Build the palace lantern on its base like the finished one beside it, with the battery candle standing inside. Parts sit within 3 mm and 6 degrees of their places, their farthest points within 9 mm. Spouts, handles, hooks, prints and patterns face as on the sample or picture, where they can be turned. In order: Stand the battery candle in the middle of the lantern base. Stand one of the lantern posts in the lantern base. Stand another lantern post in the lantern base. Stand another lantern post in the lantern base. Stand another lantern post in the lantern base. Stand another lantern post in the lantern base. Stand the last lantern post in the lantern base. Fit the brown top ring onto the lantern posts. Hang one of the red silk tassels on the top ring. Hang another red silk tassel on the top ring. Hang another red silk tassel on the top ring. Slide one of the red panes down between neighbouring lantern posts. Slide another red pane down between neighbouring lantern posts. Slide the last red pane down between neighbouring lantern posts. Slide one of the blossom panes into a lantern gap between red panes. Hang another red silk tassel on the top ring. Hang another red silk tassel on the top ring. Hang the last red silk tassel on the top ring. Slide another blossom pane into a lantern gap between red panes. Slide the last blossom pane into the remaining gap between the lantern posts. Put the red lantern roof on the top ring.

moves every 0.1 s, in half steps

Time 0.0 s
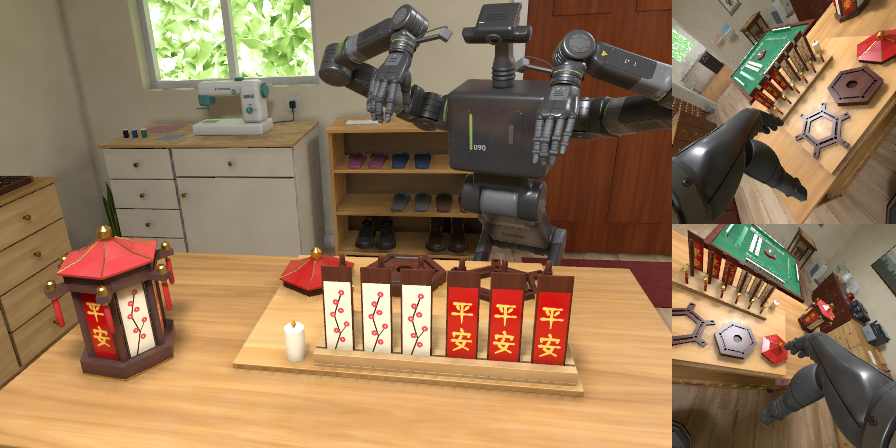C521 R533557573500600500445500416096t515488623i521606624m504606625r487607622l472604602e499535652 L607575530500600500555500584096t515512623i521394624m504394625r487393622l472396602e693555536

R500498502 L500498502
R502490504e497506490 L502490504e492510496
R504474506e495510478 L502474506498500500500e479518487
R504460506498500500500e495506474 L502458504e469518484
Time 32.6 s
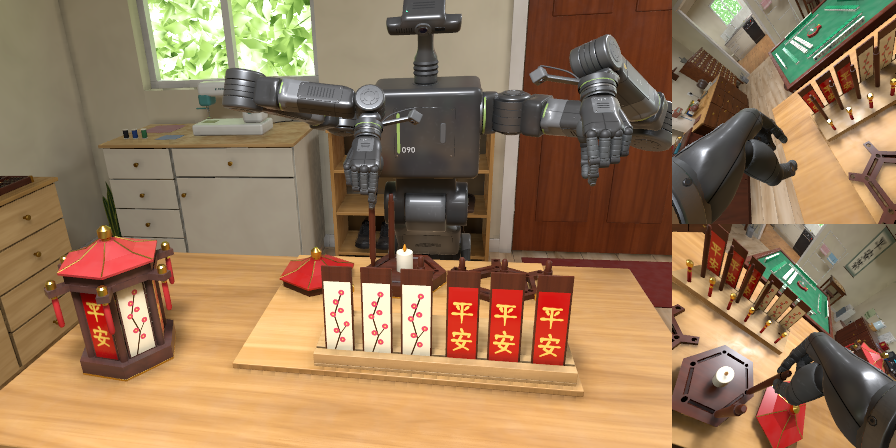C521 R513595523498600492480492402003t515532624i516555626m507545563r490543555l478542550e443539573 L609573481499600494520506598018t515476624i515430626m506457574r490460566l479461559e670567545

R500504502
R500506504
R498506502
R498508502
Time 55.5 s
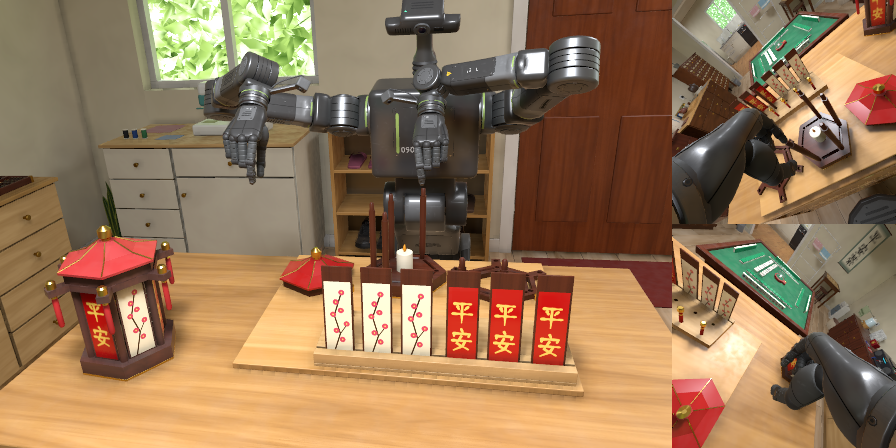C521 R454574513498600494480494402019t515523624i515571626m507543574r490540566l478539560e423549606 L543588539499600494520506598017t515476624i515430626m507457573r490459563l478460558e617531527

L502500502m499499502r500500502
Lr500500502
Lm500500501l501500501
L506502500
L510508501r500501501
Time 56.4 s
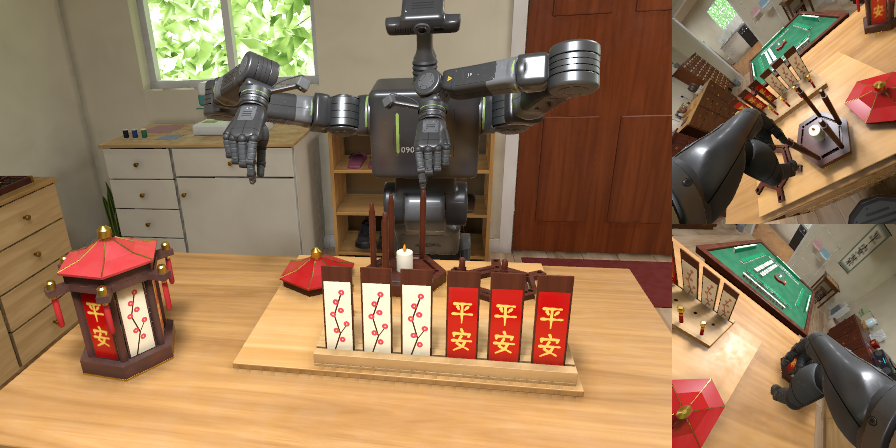C521 R455573513498600494480494402019t515523624i515571626m507543574r490540566l478539560e423549606 L543591539498600493520507598018t515476624i515431625m506457574r490460566l479461559e616533526

L500530502i500499500
L502526502
hold
Li499498501
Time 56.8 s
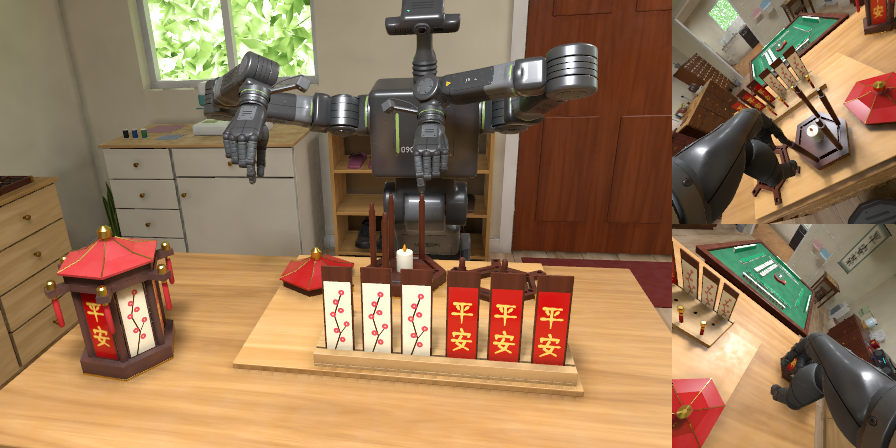C521 R454573513498600494480494402019t515523624i515571626m507543574r490540566l478539560e423549606 L543593539497600492520508598018t515476624i515430624m506457574r490460566l479461559e615534526

hold
hold
L506498502
L506474498i500499502
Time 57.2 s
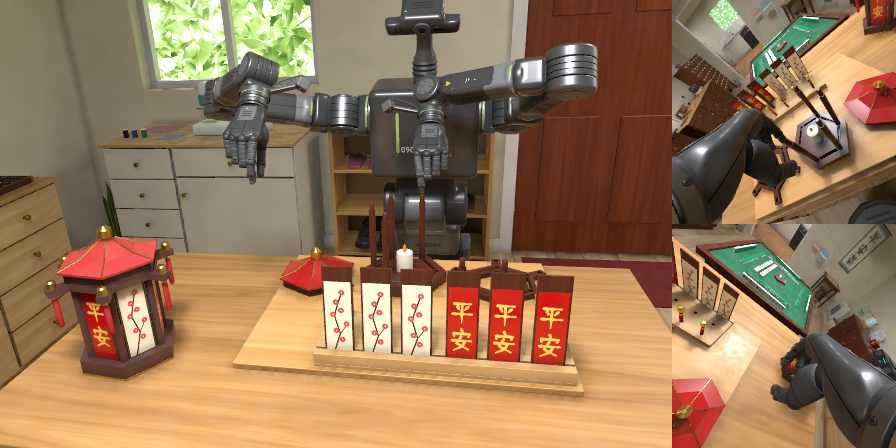C521 R454574513498600494480494402019t515523624i515571626m507543574r490540566l478539560e423549606 L543593539498600493520508598019t515476624i514429625m507457574r490460566l479461559e615534526

L509452476
L513444451i501501500
L520466421
L525490397i500501499e568526502
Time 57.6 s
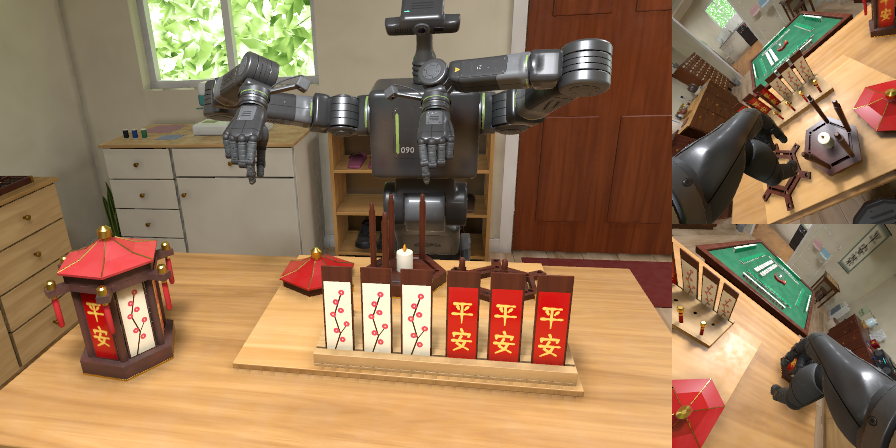C521 R454573513498600494480494402019t515523624i515571626m507543574r490540566l478539560e423549606 L545584530499600494520506598019t515476624i515429626m507457574r490460566l479461559e624533527

L530506385e564534501
L528506385e554530503
L528508385
L528506385
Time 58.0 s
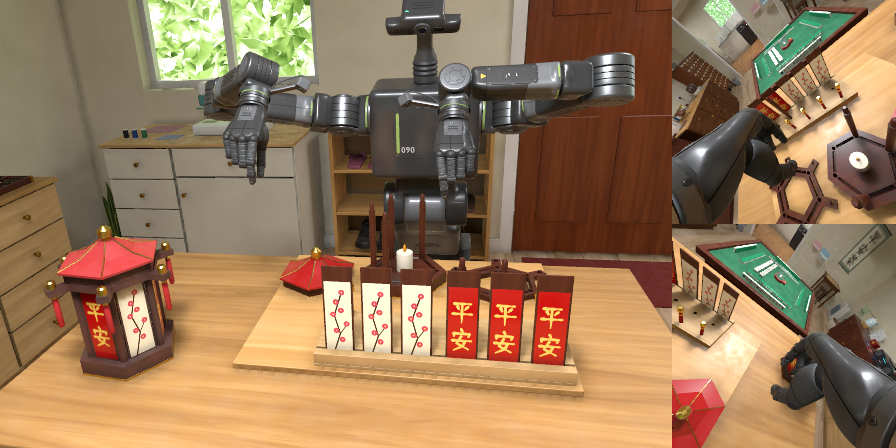C521 R454573513498600494480494402019t515523624i515571626m507543574r490540566l478539560e423549606 L550586506499600495520505598018t515476624i515430625m507457574r490460566l479461559e636540527

L528506387496500502500
L528506385
L528506385e504520496
L528506385e498512496
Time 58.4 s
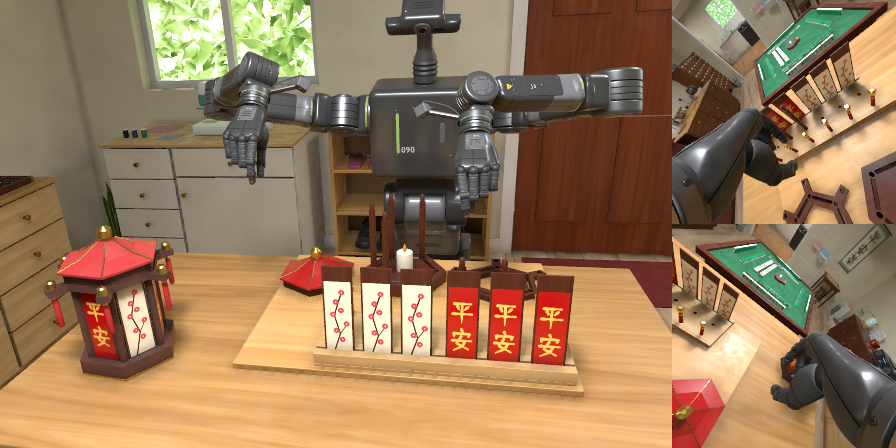C521 R454573513498600494480494402019t515523624i515571626m507543574r490540566l478539560e423549606 L555588483499600494520506598018t515476624i515430625m507457574r490460566l479461559e639546527

L526504383
L526506385
L526506391
L521506401
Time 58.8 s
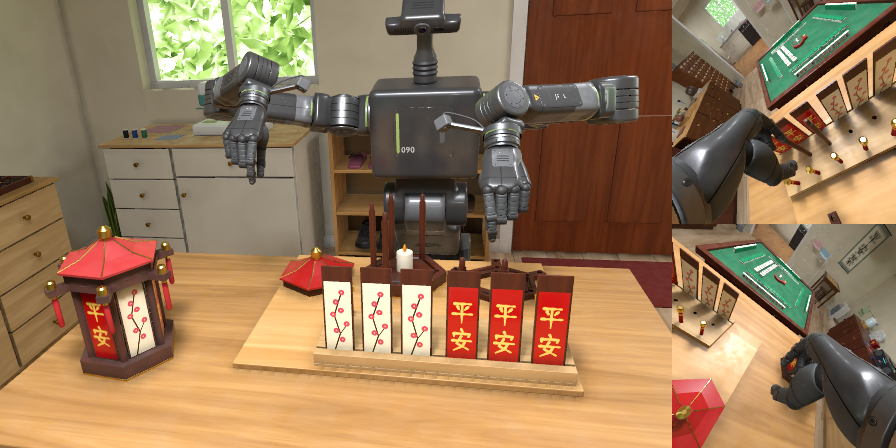C521 R454573513498600494480494402019t515523624i515571626m507543574r490540566l478539560e423549606 L561589459499600494520506598018t515476624i515430625m507457574r490460566l479461559e636549525

L516512429
L508518458
L503512484
hold
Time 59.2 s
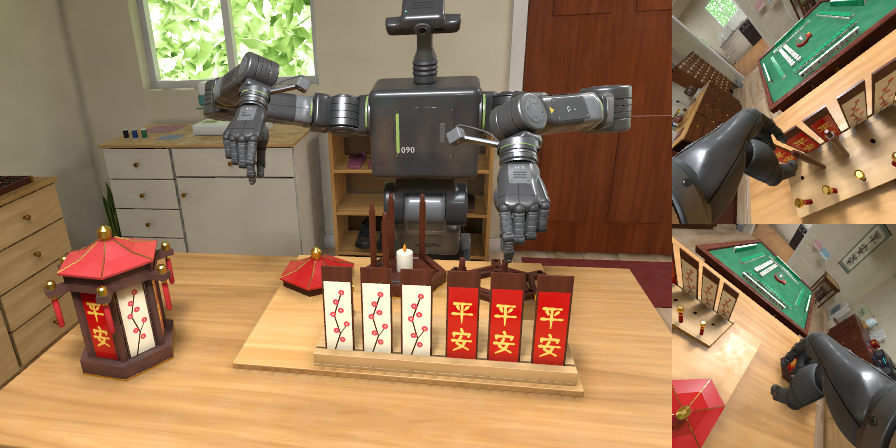C521 R454573513498600494480494402019t515523624i515571626m507543574r490540566l478539560e423549606 L563592448498600494520506598018t515476624i515430625m507457574r490460566l479461559e632552523

hold
hold
L500518502t500499500i500503500e500502500
L498538502498500500500t500496500i500505500
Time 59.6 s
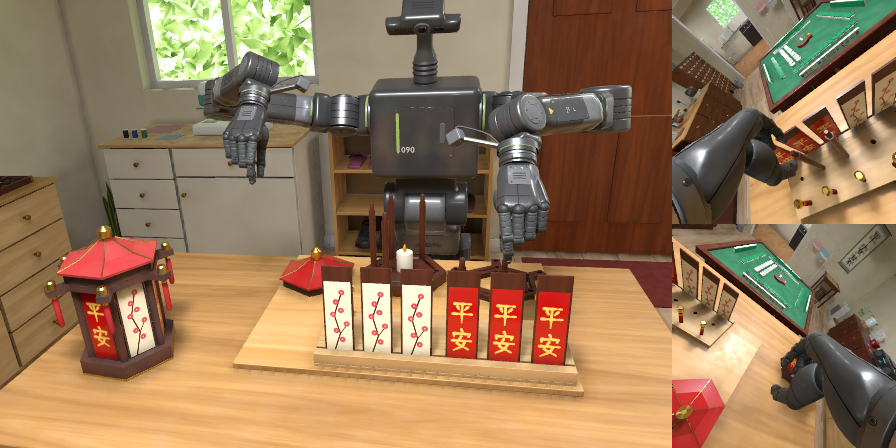C521 R454573513498600494480494402019t515523624i515571626m507543574r490540566l478539560e423549606 L563594448498600493520507598018t515476624i515430625m507457574r490460566l479461559e632552523

L498546502i500505500
L500538502t499497500i500505500
L502522502t499497500i500505500
Lt500497500i501505500
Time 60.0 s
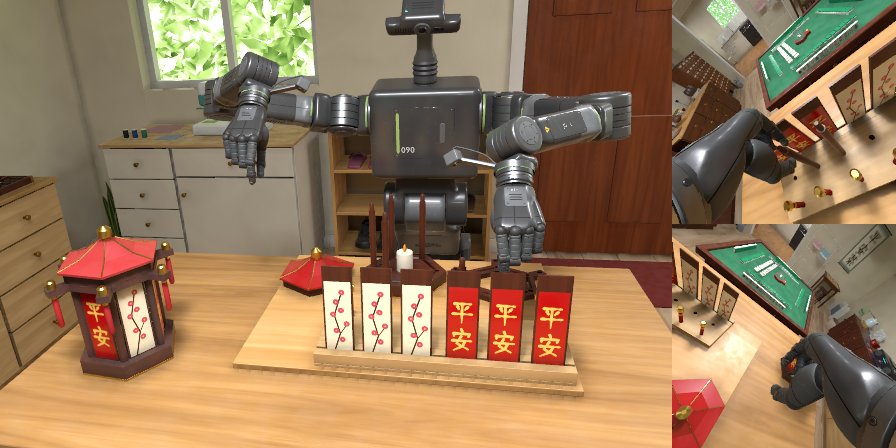C521 R454573513498600494480494402019t515523624i515571626m507543574r490540566l478539560e423549606 L562602448498600493520507598010t515472624i515437626m507457574r490460566l479461559e633556523

L502498502t500497500i500505500
Lt500497500i500505500
Lt500497500i500505500
L502494502t500496500i501506500
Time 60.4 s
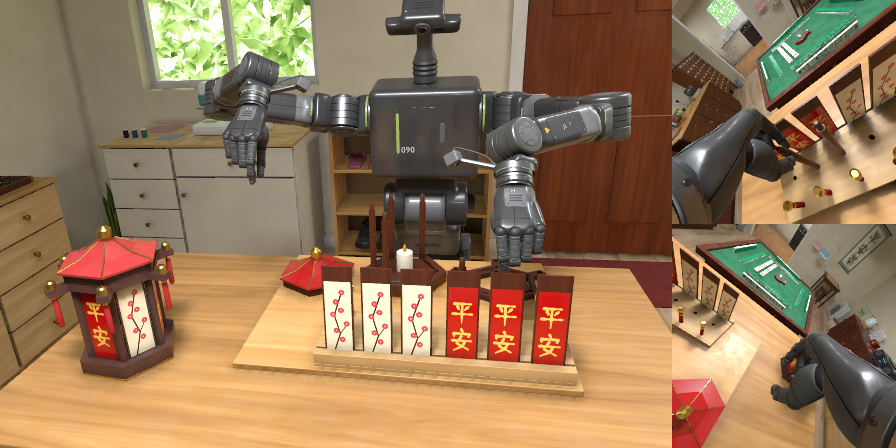C521 R454573513498600494480494402019t515523624i515571626m507543574r490540566l478539560e423549606 L562602448498600493520508598004t515469624i516442626m507457574r490460566l479461559e633556522

L502480502t500499500i500502499
L502460502t500495499i501506498m500500499r500500499l500500499
L500438508t501490497i502510496m500500497r500500497l500500497
L499422516t501487496i502512495
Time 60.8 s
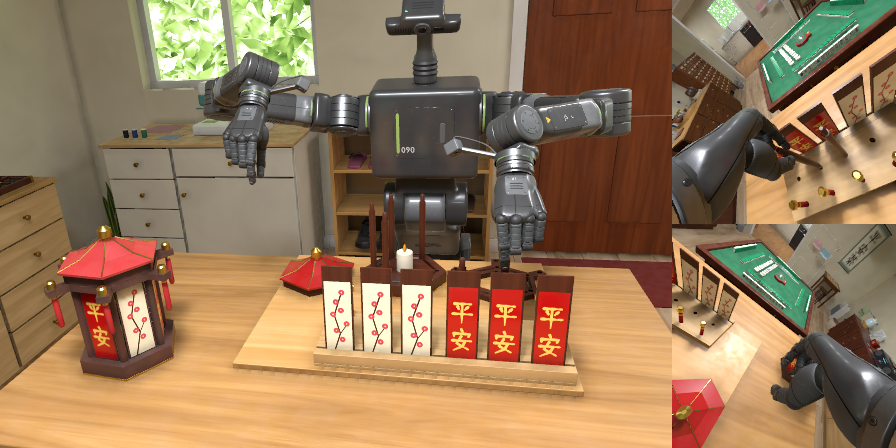C521 R454573513498600494480494402019t515523624i515571626m507543574r490540566l478539560e423549606 L562595448498600493520508598003t515468624i516444625m507457573r490460565l479461558e633553523

L494412530m500500497r500500497l501500497e498454508
L492410546t502487496i502513495m500500497r500500497e503452510
L486432571t502487496m500500497l501499498e513460515
L483460591t502486496m500500497r500500497l500500498e521472515
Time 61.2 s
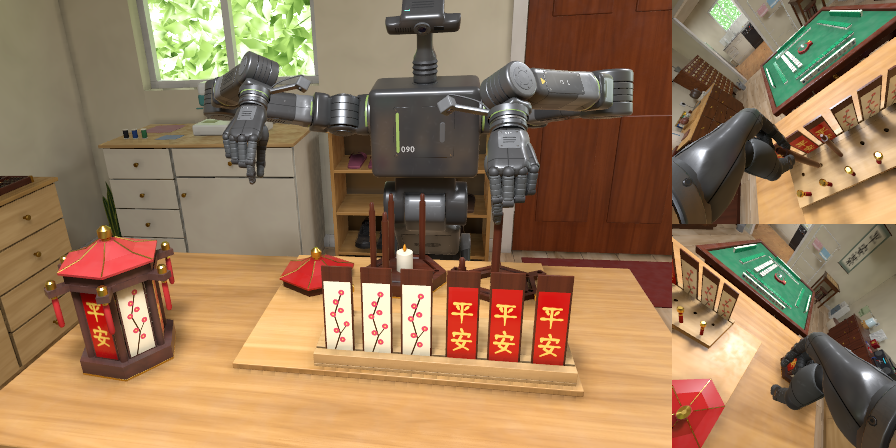C521 R454573513498600494480494402019t515523624i515571626m507543574r490540566l478539560e423548606 L560578457498600492520508598002t515467624i516445625m507456569r490460561l479460555e634544525

L481484603i502514495m500500497l500500498e521480513
L478492607m500500497r500499497l500500498e513482511
L478498607m500500497l500499498e508484508
L478502609e504482508
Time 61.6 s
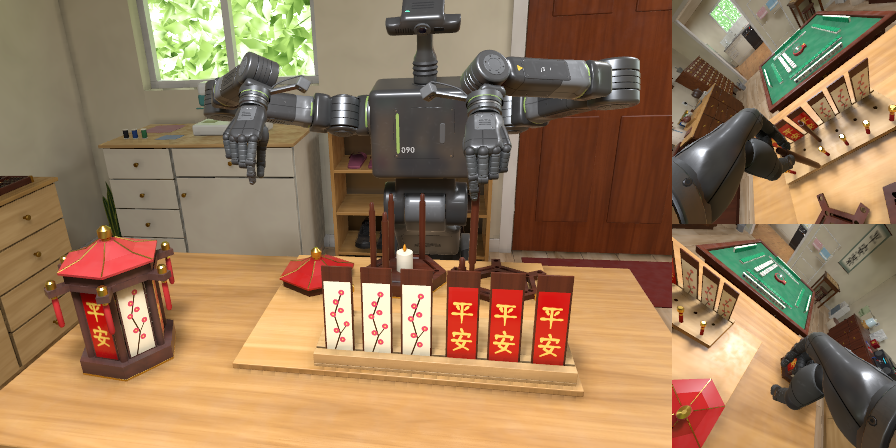C521 R454574513498600494480494402019t515523624i515571626m507543574r490540566l478539560e423549606 L556577478498600492520508598002t515467624i516445625m507456565r490459558l479460552e638541528

L476498609m500499498r500499499l500499499
L476500609
L476498607
L478504605m500500499r499499499l500499499
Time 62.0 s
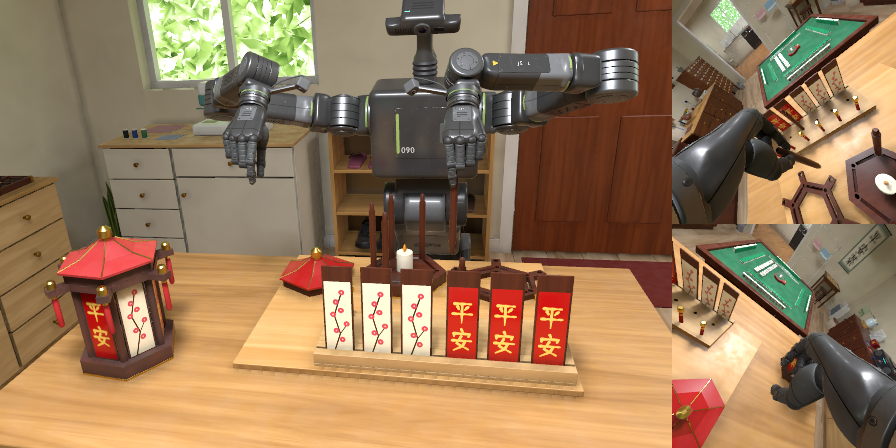C521 R454573513498600494480494402019t515523624i515571626m507543574r490540566l478539560e423549606 L551577500498600492520508598002t515467624i516445625m507455564r490459557l478459552e636537529

L481522593e474486497
L484540575e470492494
L491558548
L499566524
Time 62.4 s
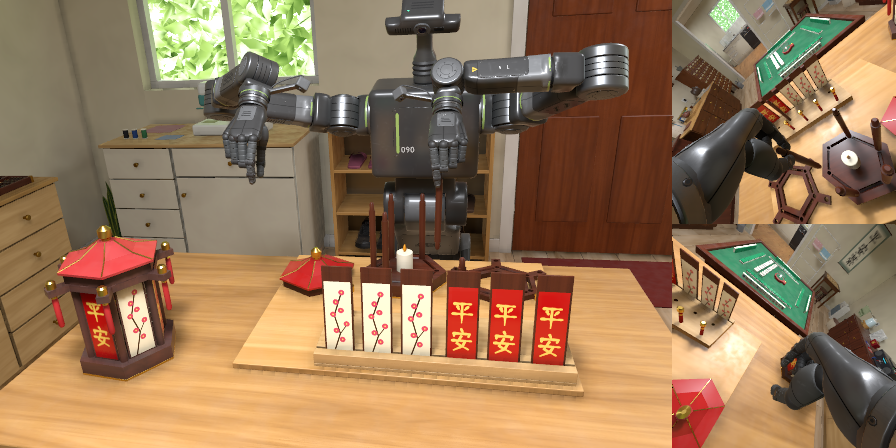C521 R454573513499600494480494402019t515523624i515571626m507543574r490540566l478539560e423549606 L547584516498600492520508598002t515467624i516445625m507455563r490458556l478458551e631536528

L502558508
L502544502
L502522502
L502508502
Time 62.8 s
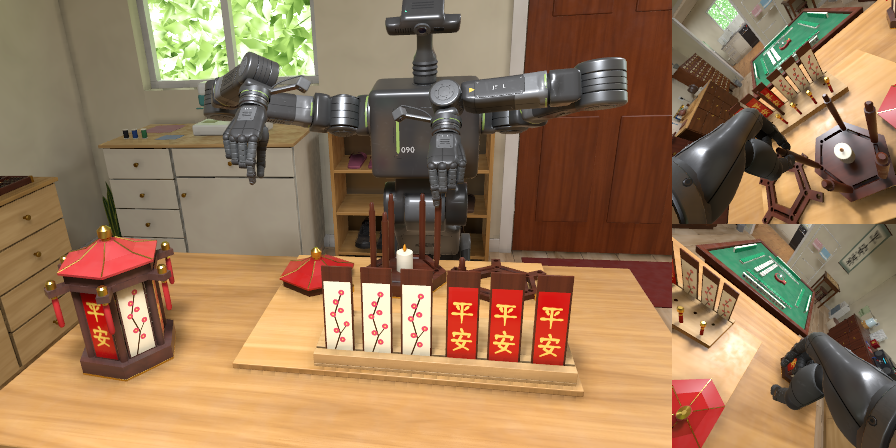C521 R455574513498600494480494402019t515523624i515571626m507543574r490540566l478539560e423549606 L547594516498600493520508598002t515467624i516445625m507455563r490458556l478458551e630541525

hold
Lt503485495i502513495r500499499
hold
L502500500502500500500
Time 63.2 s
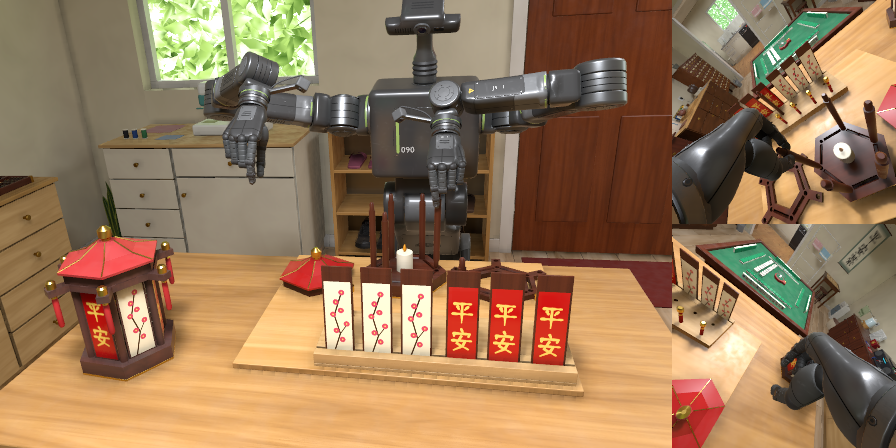C521 R454573513498600494480494402019t515523624i515571626m507543574r490540566l478539560e423549606 L547594516498600493520508598002t515467624i516445625m507455563r490457556l478458551e630541525

L500502500502500498500
L498502498502500498500
L498502500502500498500
L500504500
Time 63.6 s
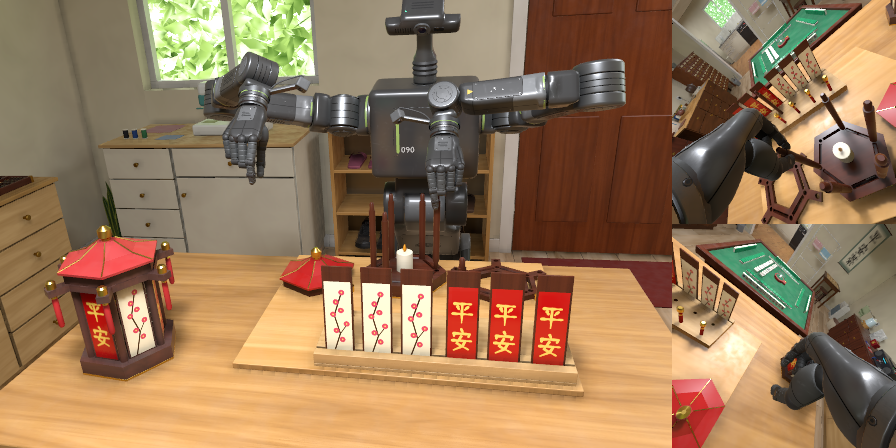C521 R454574513498600494480494402019t515523624i515571626m507543574r490540566l478539560e423549606 L546595516500600494520506598002t515467624i516445625m507455563r490457555l478458551e629541525

L504504500
L504506500500500500500
L504506502
L502508502
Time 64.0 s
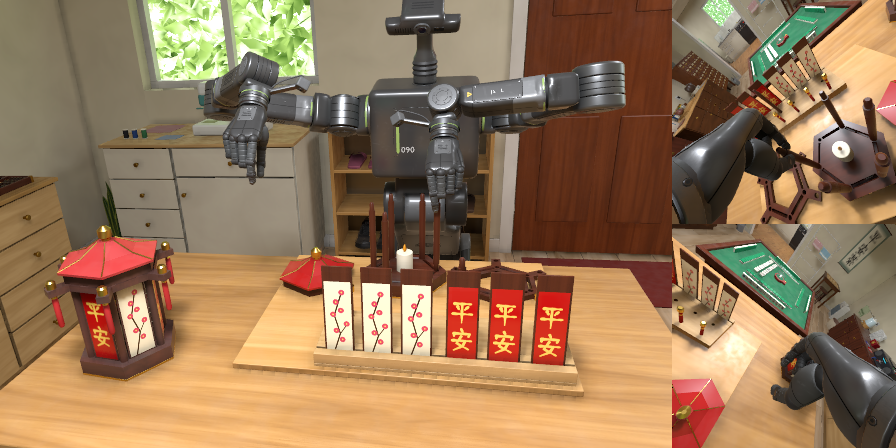C521 R454573513498600494480494402019t515523624i515571626m507543574r490540566l478539560e423549606 L546597516500600495520505598002t515467624i516445625m507455563r490457555l478458551e629542525

L502506502
L502504502
hold
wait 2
Lt501493498i501507498
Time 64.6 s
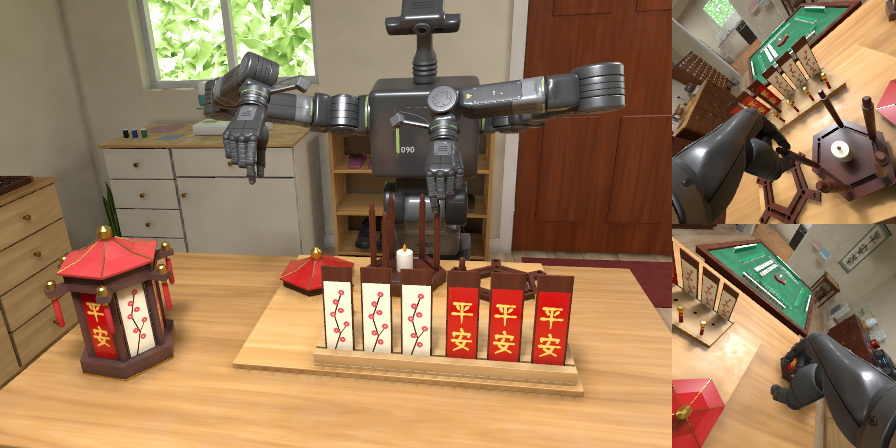C521 R454573513498600494480494402019t515523624i515571626m507543574r490540566l478539560e423549606 L546597516500600495520505598002t515467624i516445625m507455563r490457555l478458551e629542524

L504500500t499500500i500501500
Lt500501500i500499500
L502494502t500502500i500499500
L502478502t501502500i500498500
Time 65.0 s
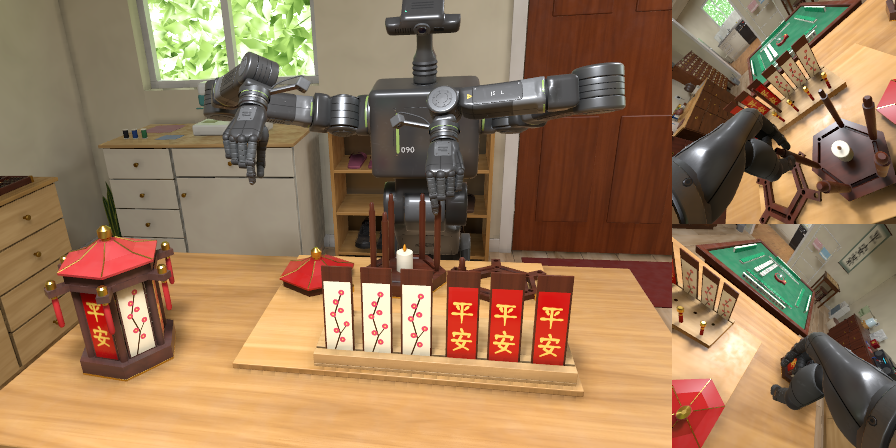C521 R454574513498600494480494402019t515523624i515571626m507543574r490540566l478539560e423549606 L546597516500600495520505598005t515469624i516443626m507455563r490457555l478458551e629542524

L502462504t500502500i499497500e500478508
L505452512t500508500i499489499m500501504r500501504l500502503e505468512
L509452522t500508500i499488499l500501503
L512470531498500502500t500505500m500502505r500502506l501502506
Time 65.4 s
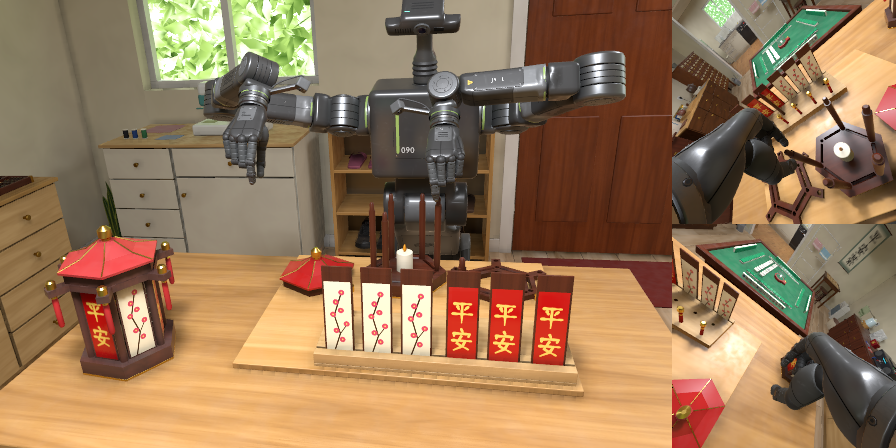C521 R454574513498600494480494402019t515523624i515571626m507543574r490540566l478539560e423549606 L547589518500600495520505598015t515475624i515434625m507456566r490458559l478459553e630537527

L514488533i500496500m500500506r500501503l501501504
L511500523500500502500m499500506r500500502l500500503
L505500510m500500502r500500502l500500502
Lm500500502
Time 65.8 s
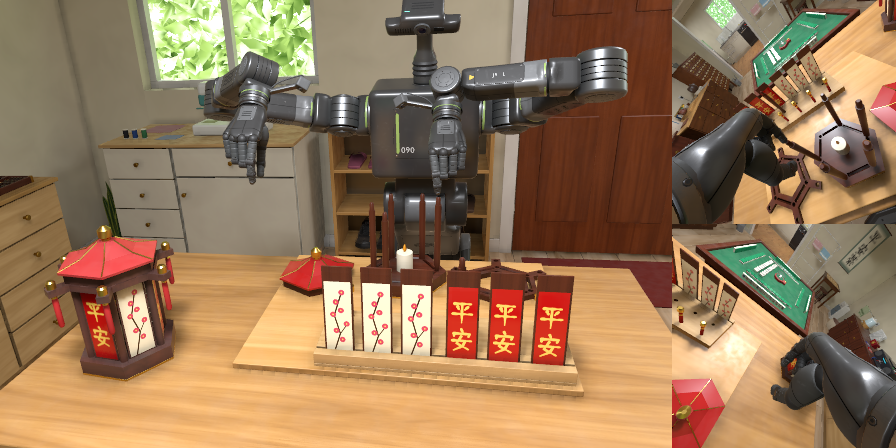C521 R454573513498600494480494402019t515523624i515571626m507543574r490540566l478539560e423549606 L549588522499600494520506598018t515477624i515430625m506457572r490459562l478460557e631536527

Lm500500502r500500502
Lr500500502l501500501
L504502502m500499501r500500502
L508506502
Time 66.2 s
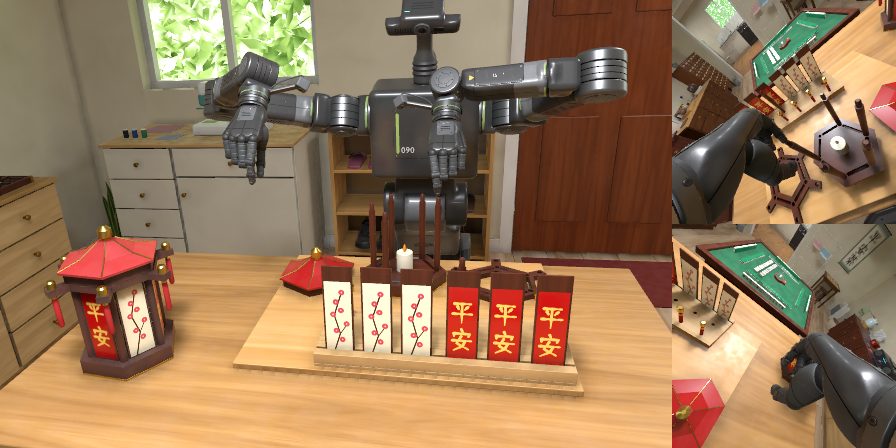C521 R454573513499600494480494402019t515523624i515571626m507543574r490540566l478539560e423549606 L549589522499600494520506598019t515477624i515430625m506457574r490459565l479460559e631536527

L506514502l500501501
L502518502
L500526504
L500530502i500499501
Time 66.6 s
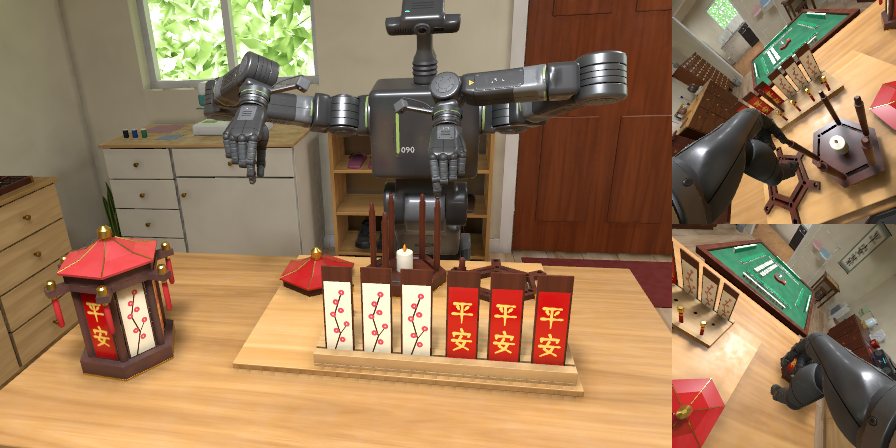C521 R454573513498600494480494402019t515523624i515571626m507543574r490540566l478539560e423549606 L548591523498600493520507598018t515477624i515431625m507456574r490459566l478461560e630538526

L502532502
L504528502
L504522502i499499501
hold
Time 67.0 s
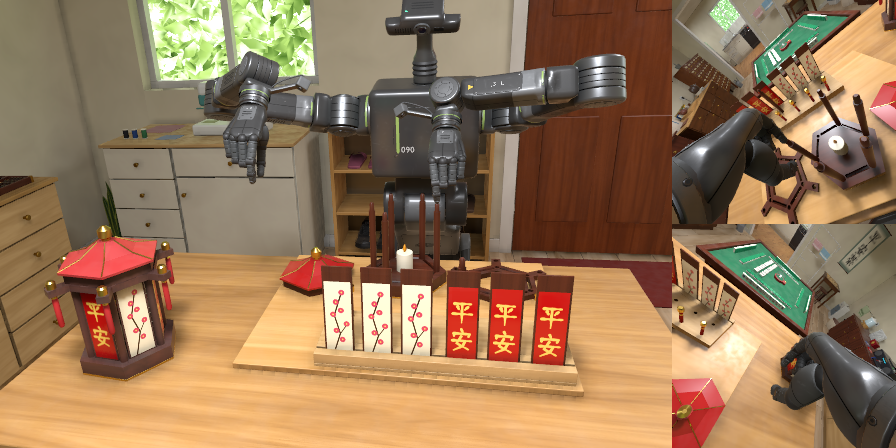C521 R455573513498600494480494402019t515523624i515571626m507543574r490540566l478539560e423549606 L548593522497600492520509598019t515477624i515430625m507456574r490459566l478461560e630539526

L504522502
Li500499501
L506518502
L506502502
L504482498
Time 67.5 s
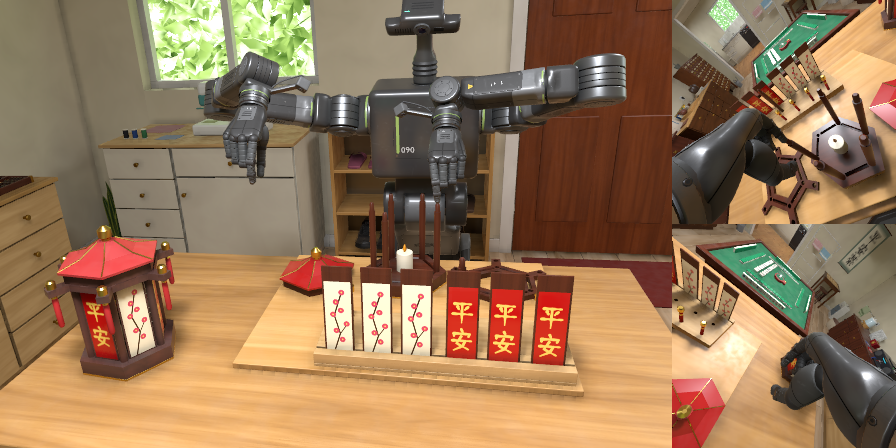C521 R454574513498600494480494402019t515523624i515571626m507543574r490540566l478539560e423549606 L549592523498600493520507598020t515477624i515428626m507456574r490459566l478461560e630539526

L503456482e507476512
L502440466
L501458438i500501499
L501490412
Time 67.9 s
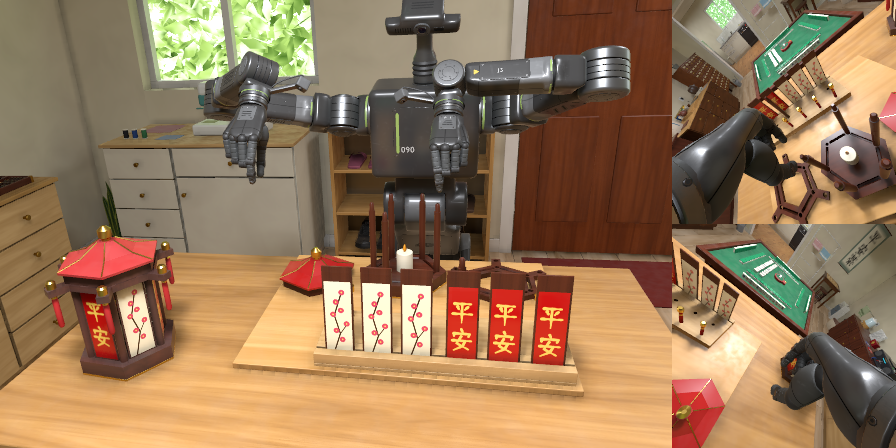C521 R454573513498600494480494402019t515523624i515571626m507543574r490540566l478539560e423549606 L548584513499600494520506598019t515477624i515429626m507456574r490459566l478461560e632536528

L502508394
L500508392e502524492
L500508392e496520492
L498506394496500502500e488516491
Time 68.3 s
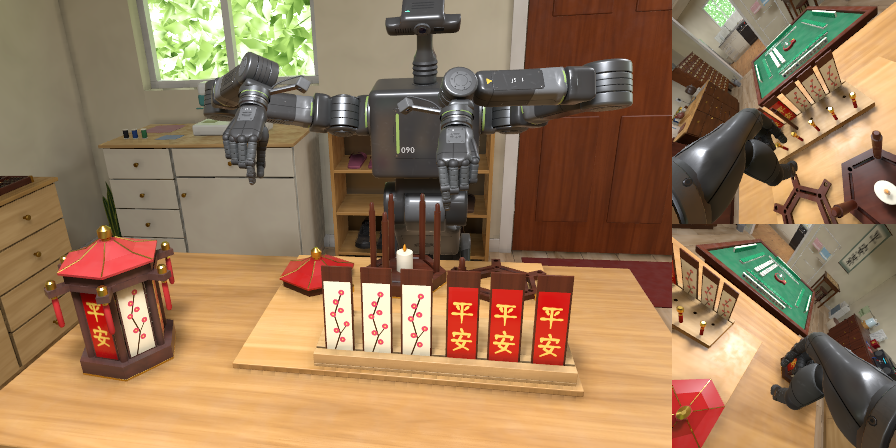C521 R454573513498600494480494402019t515523624i515571626m507543574r490540566l478539560e423549606 L548586491499600495520505598019t515477624i515430625m507456574r490459566l478461560e633541526

L500508394e483518489
L500508396e477522487
L500506392e471518486
L498508394
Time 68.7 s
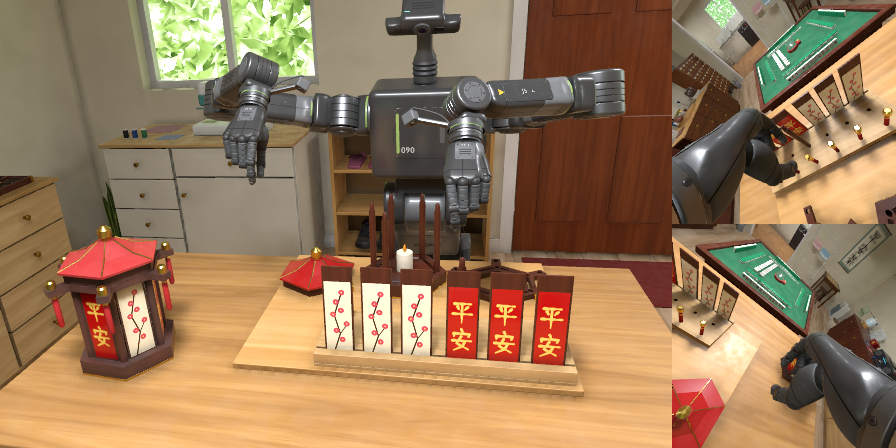C521 R454574513498600494480494402019t515523624i515571626m507543574r490540566l478539560e423549606 L547588469499600494520506598019t515477624i515430625m507456574r490459566l478461560e629545524

L497506400
L499508410
L499514438
L500518464
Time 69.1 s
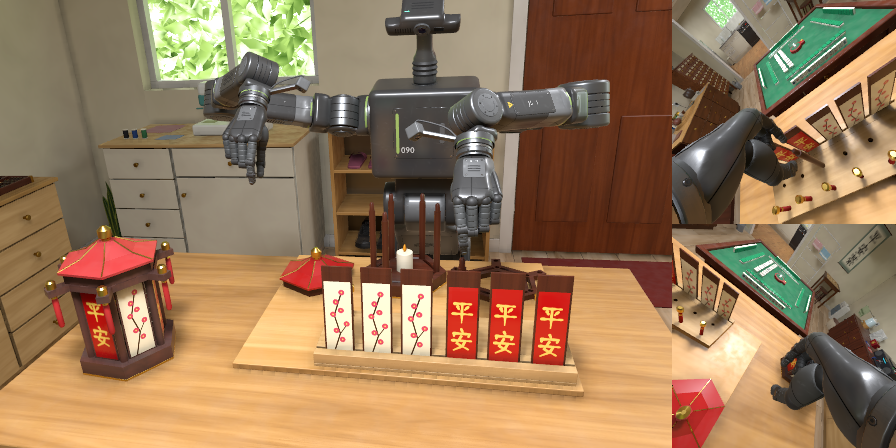C521 R454573513498600494480494402019t515523624i515571626m507543574r490540566l478539560e423549606 L546591452499600494520506598019t515477624i515430625m507456574r490459566l478461560e621549521

L501512488
L500502498
L500498504498500500500
hold
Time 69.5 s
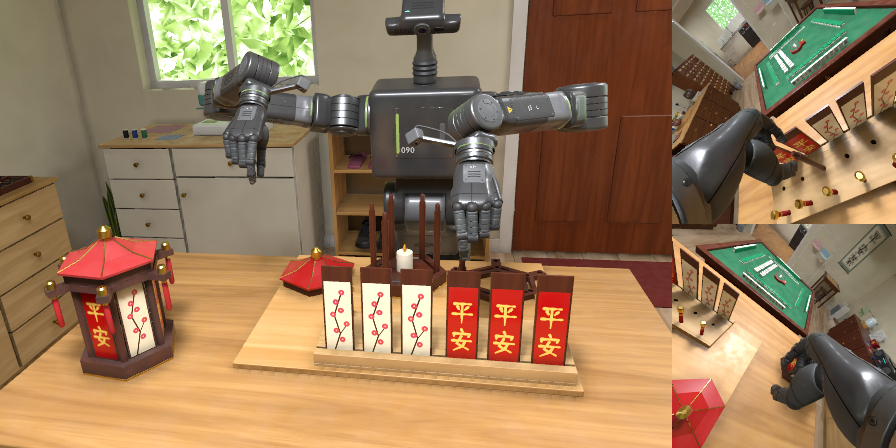C521 R454573513498600494480494402019t515523624i515571626m507543574r490540566l478539560e423549606 L546592452499600493520507598019t515477624i515430625m507456574r490459566l478461560e620550521

L502498502
L502502500t500498500i500502500
L502520500t500496500i500504500
L502538502t500496500i500504500e502514498
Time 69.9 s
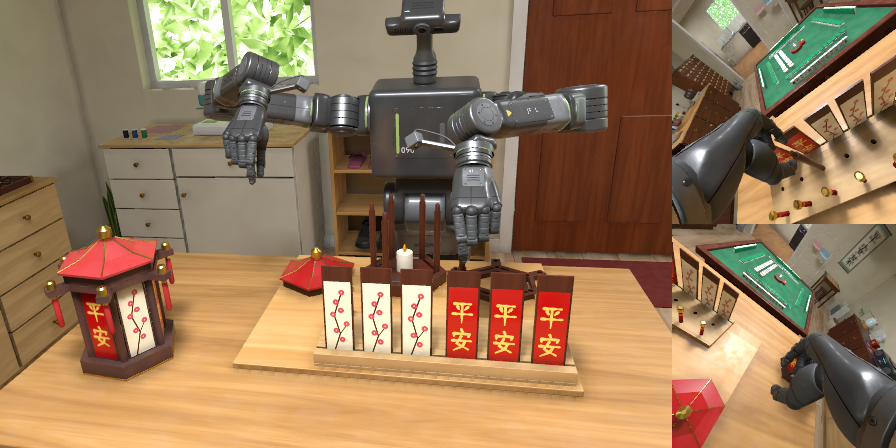C521 R454573513498600494480494402019t515523624i515571626m507543574r490540566l478539560e423549606 L546595451499600493520507598015t515474624i515432625m507456574r490459566l478461560e620551521

L502546502t500496500i500505500e502516498
L502538502t500496500i500505500
L500522502i500505500
L502508502t500496500i501505500
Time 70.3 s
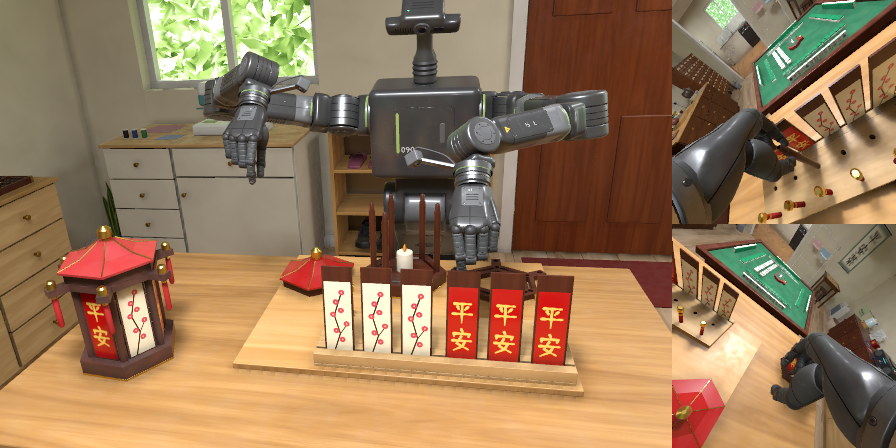C521 R454573513498600494480494402019t515523624i515571626m507543574r490540566l478539560e423549606 L546602451499600493520507598008t515470624i515438625m507456574r490459566l478461560e620554520

Li501505500
Lt500496500i501505500
Lt499496500i500505500
L502494502t500499499i500502499
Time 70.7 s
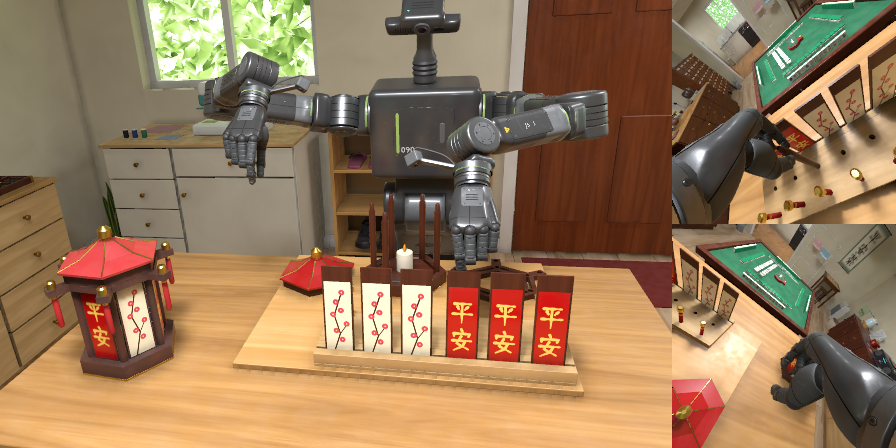C521 R454573513498600494480494402019t515523624i515571626m507543574r490540566l478539560e423549606 L546602451499600493520507598003t515467625i516442626m507456574r490459566l478461560e620554520

L502478502t501495498i501506497m500500499r500500499l501499499
L502458502t502490497i502510496m500500497r500500497l501500497
L502432508t501490497l501500497
L499418518t501490497m500500497r500500497l501500497
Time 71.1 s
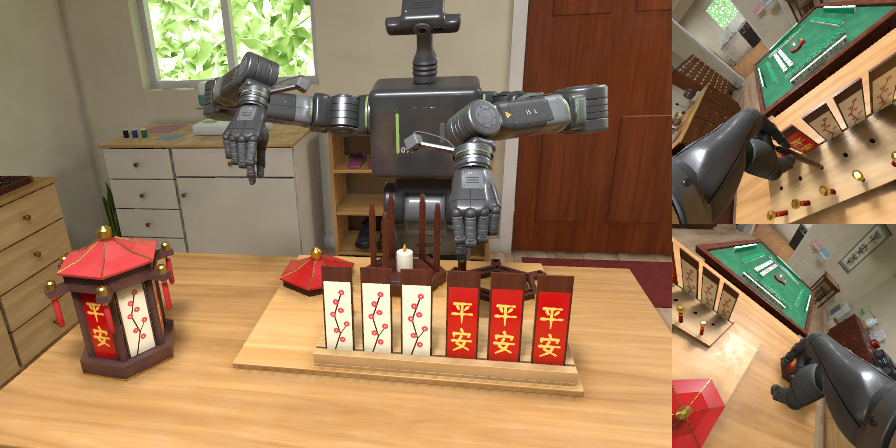C521 R454574513498600494480494402019t515523624i515571626m507543574r490540566l478539560e423549606 L546592452498600493520507598002t515467624i516443625m507456571r490459563l479461557e620551521

L496406536t501490497m500500497r500500497l501500497e499450510
L491410556m500500497e503446514
L486434581t501490497i501510497m500500497r500500497l500500498
L483468601t501489497i501511496m500500497l500500498
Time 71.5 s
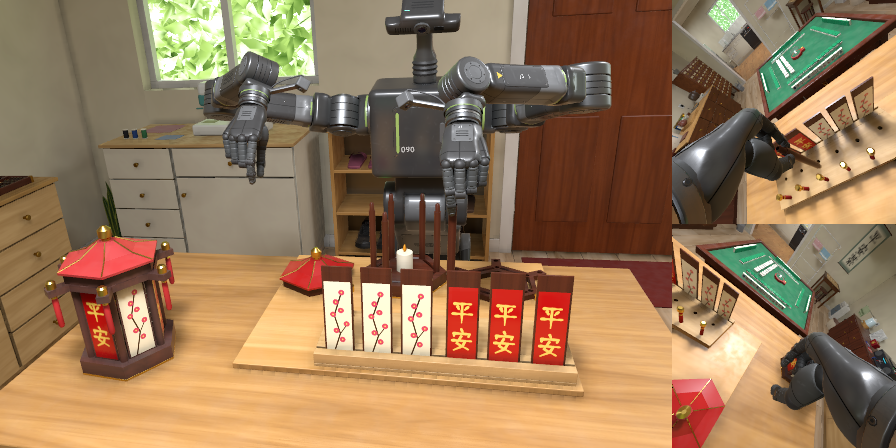C521 R454573513498600494480494402019t515523624i515571626m507543574r490540566l478539560e423549606 L543577465498600492520508598002t515467624i516443625m507456568r490460559l479461554e621542523

L482488609t501488496i502512495m500500497r500499497
L480496613t501487496m500500497l500499498e509476511
L478498615t501486496i502512496m500500497
L480504613m500499498r500499499l500499499
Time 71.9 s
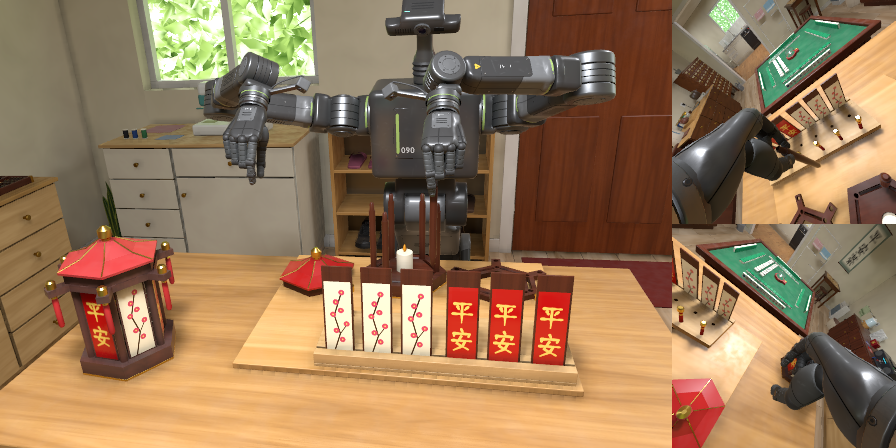C521 R454574513498600494480494402019t515523624i515571626m507543574r490540566l478539560e423549606 L539577488498600492520508598002t515466624i516443625m507456564r490459557l479460552e624537525

L481516603
L485536585
L491558556t502488496i502514495r499499499l500499499e484512493
L497570528e489524489
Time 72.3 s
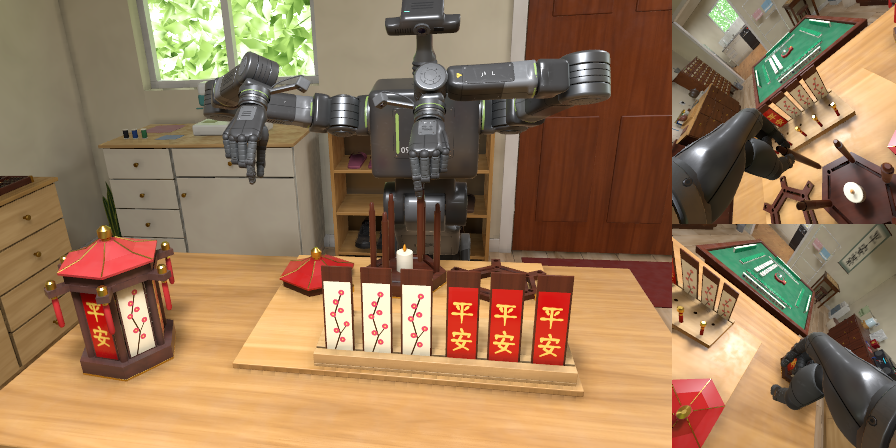C521 R454573513498600494480494402019t515523624i515571626m507543574r490540566l478539560e423549606 L536585503499600492520508598002t515466624i516443625m507455563r490458556l478459551e622537525

L499564510e493526490
L502548504
L502524502
L502506502
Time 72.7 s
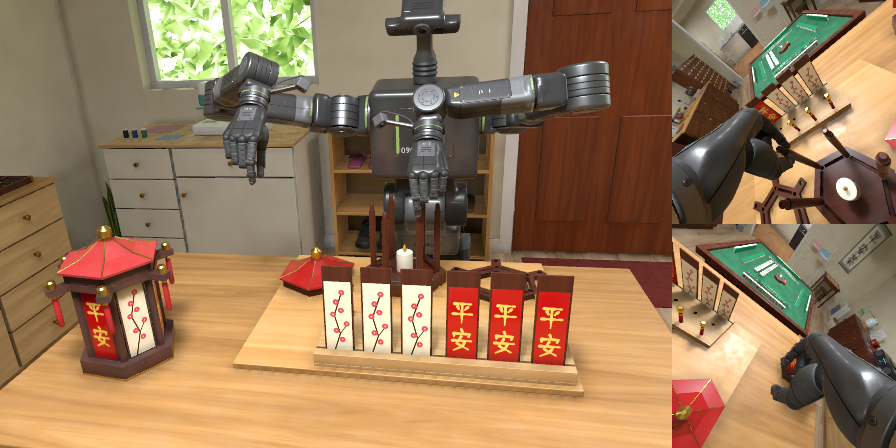C521 R454573513498600494480494402019t515523624i515571626m507543574r490540566l478539560e423549606 L536594503499600493520507598002t515466624i516443625m507455563r490457556l478459551e621541523

hold
hold
L502502502
L500506500
L500508500502500500500
